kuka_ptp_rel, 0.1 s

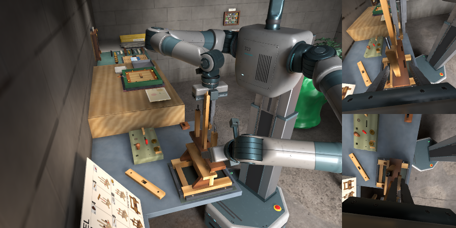R joints 99 11 -93 110 -82 85 30, 477 52 252, -1 0 -100, -93 36 0, 11. L joints 67 51 -72 98 -58 73 -73, 544 161 191, -26 -71 -66, -94 35 0, 70. Torso joints 793. Base. Camera 1054 623 759, -49 -71 -50, -81 58 -3

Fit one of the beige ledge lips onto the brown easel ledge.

R: PTP_REL {A1 -1.05, A2 -0.07, A3 -0.78, A4 0.08, A5 -1.33, A6 -0.57, A7 0.23}
R: GRIP(0.4)
